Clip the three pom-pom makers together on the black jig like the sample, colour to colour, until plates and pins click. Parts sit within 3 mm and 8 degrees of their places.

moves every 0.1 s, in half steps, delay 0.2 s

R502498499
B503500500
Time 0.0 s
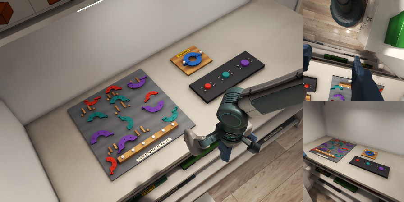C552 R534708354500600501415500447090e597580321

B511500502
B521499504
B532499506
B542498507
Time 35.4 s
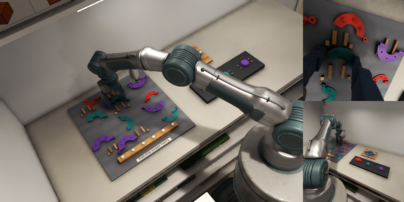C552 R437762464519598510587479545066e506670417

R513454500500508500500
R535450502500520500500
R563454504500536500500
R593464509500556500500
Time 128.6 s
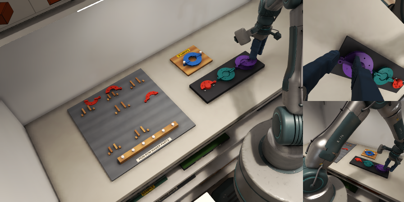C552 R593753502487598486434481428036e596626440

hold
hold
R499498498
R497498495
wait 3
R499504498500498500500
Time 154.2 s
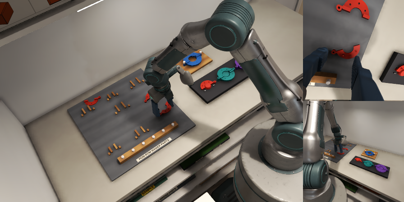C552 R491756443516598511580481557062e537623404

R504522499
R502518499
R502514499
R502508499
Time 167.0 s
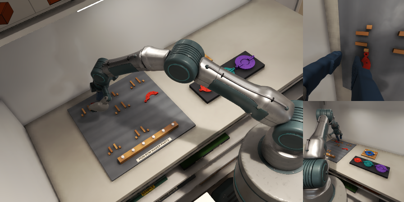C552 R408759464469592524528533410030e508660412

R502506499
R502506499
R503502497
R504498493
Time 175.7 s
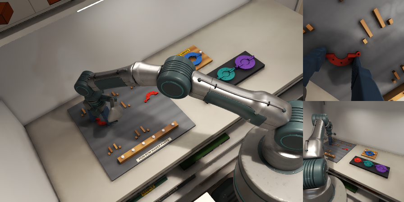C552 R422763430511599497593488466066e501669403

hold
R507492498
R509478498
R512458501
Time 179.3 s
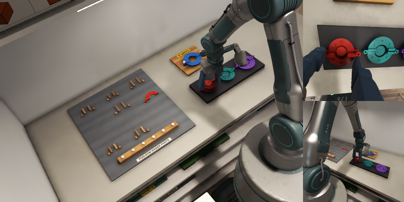C552 R545755470511599504594488532066e567615417

R501506498
R501504498
R501502498
R501502498502502501500
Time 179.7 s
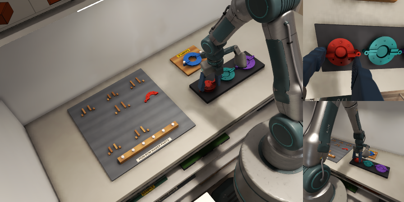C552 R545757470511599504594488532066e566616419

R501504498
R501504498
hold
hold
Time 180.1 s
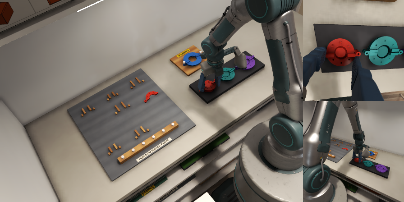C552 R545757470511599505594488531066e566616419

hold
R499500496
R499498496
hold
R503498497
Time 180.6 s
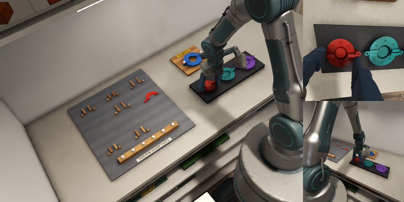C552 R545758470511599505594488531065e566616419

hold
R504498499
R502498501
R499498502
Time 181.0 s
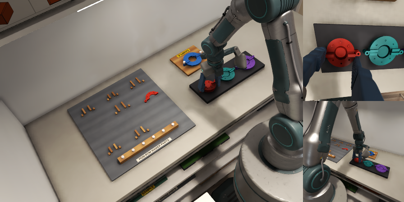C552 R546758470511599504594488531066e566616419

hold
R496498499
R497498495
hold
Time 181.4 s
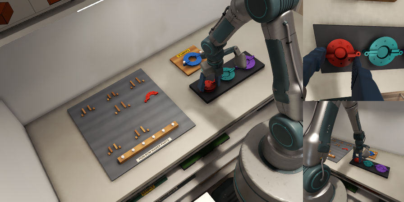C552 R545758470511599504594488531066e566616419

R503498497
R502500499
R502500499
R502502499
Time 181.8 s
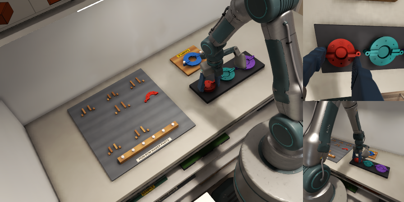C552 R545758470511599504594488531066e566616419

hold
hold
R501496498
R501490498
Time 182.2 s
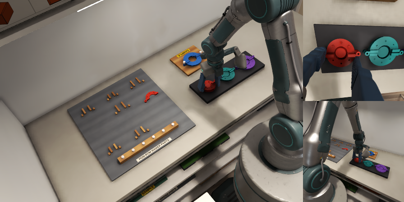C552 R545758470510599505594489531066e566616419

R501484498
R501480498
R501486498
hold
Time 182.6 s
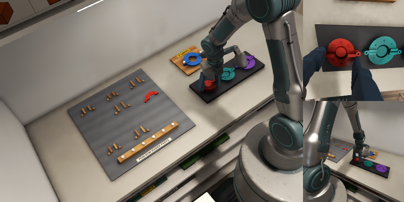C552 R545756470511599504594488531066e566615418

hold
hold
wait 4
R501500498501500502500
R499500498505500504500
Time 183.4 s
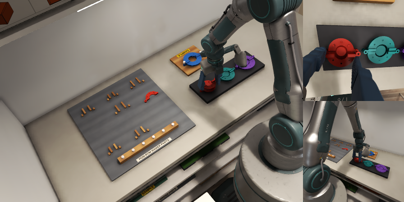C552 R545755470511599504594488531066e567615417

R501500498507500504500
R501500498509500505500
R501500498509500505500
R501500498507500504500
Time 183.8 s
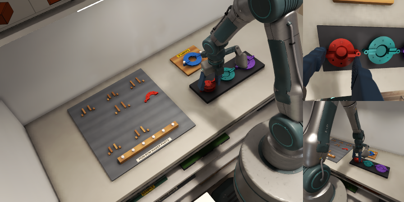C552 R545755470509599508595489531066e567614416

R501502498507500504500
R500502500507500504500
R500504500
R501504498
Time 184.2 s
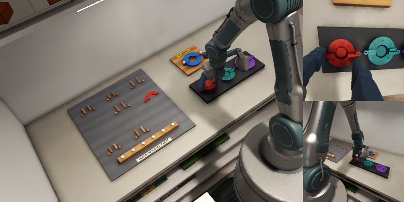C552 R545756470505599513595491530066e568613415

R501504498
R501504498
R501504498
R501504498
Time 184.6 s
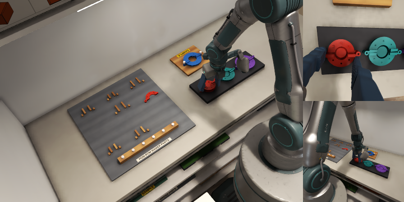C552 R545757470505599514595491530066e568613415

R501502498
R501502498
hold
hold
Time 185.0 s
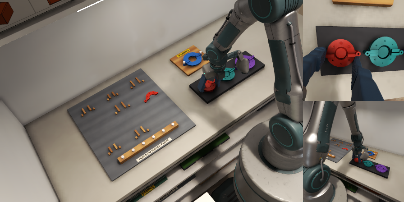C552 R545758470504599514595491530065e567614416

hold
R501498498
hold
R501498498501500498510
R501498498501500498503
R501498498500500500500
R502492499499500502500
R504486499497500503500
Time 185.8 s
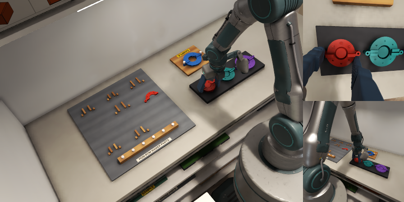C552 R545758470505599515595490530076e567614416

R504484499491500504500
R501486498486500506500
R492490493483500508500
R483494487483500509500
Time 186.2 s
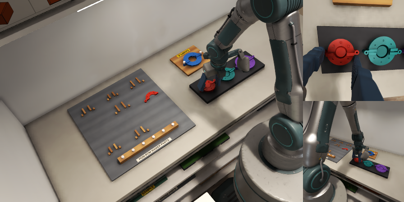C552 R545756470504599512595493530069e569613416

R474498482488500507500
R472502481493500504500
R474504482
R481508486
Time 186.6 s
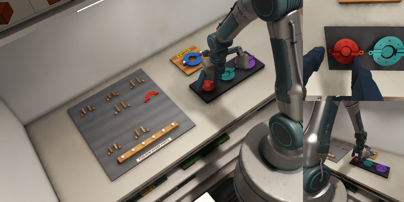C552 R542755468498600500595502531069e569614418

R490510491
R499514496
R501516498
R501524498
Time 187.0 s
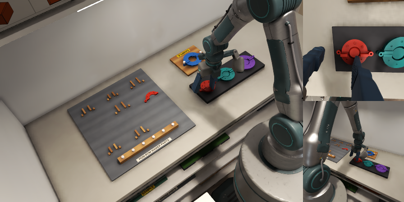C552 R538757465498600499595502531069e567615418

R501532498
R501536496
R501538496
R501536496
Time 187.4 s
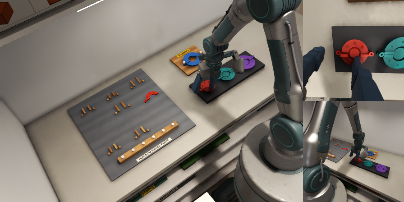C552 R538758465497600499595503531069e566616419

R501528496
R501518496
R501508496
R501502496
R501500496
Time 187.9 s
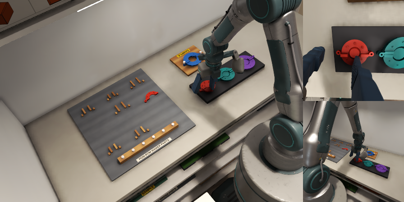C552 R538758465498600499595502531069e566616419

hold
hold
R501490496
R499480498
R492472498502498501500
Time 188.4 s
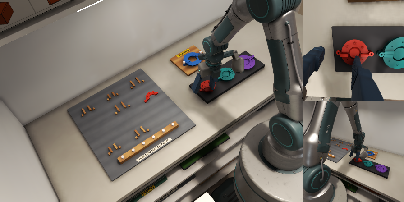C552 R538758465498600499595503531069e566615418

R478474498502494499500
R447482497502486494500
R413494497503478490497
R387500496505470489500
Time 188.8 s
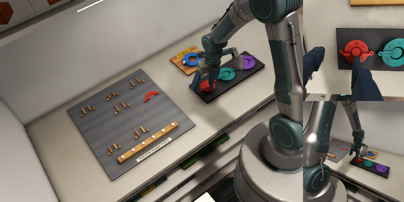C552 R536753465498600500595502532069e567613415

R373498494505466489481
R366496494507464492500
R366498496507464492488
R365498498509464492500
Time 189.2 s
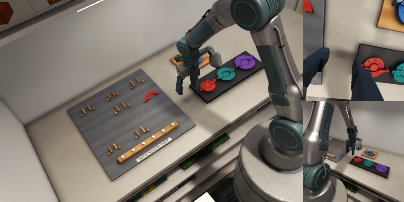C552 R514753465506600503586493550049e554618415

R365498498509466492500
R374500496510468495500
R388502498510470495500
R419508499507478498500
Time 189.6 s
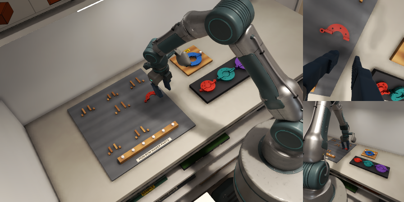C552 R485752464512599511570484570037e537627414

R452514500504486499500
R481516501
R496514501
R502508501
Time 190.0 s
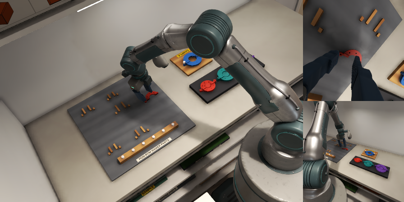C552 R467755463513597518556478580037e525636412

hold
hold
hold
hold
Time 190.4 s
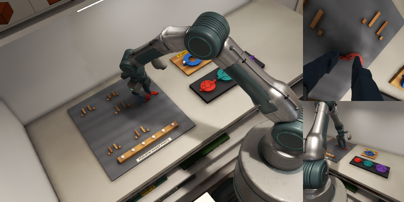C552 R466757464513597519556478580037e524638413

hold
R504498501
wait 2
R504496499
hold
R504498499
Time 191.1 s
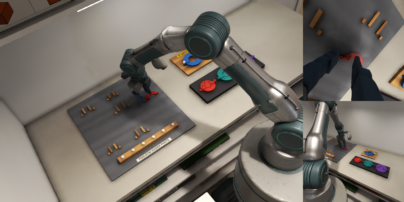C552 R466757464513597518556478580037e524638413

R506504495500506500500
R508508494500514500500
R508510494500518500500
R507510496500516500500
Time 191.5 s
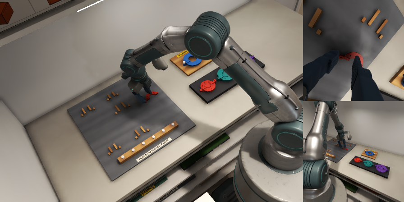C552 R467758463513597518558478578037e524638413

R505512497500510500500
R505512497
R502510499
R501508498500500500495
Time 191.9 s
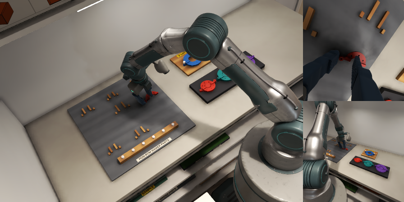C552 R467761463515597517566478572037e523639413

R501506498
R501504498
hold
R502502499500500500495
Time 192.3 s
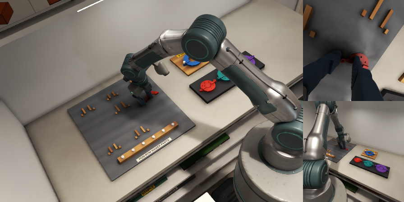C552 R467762462515597517566478572032e522640414

hold
hold
hold
R502500501500500500496
hold
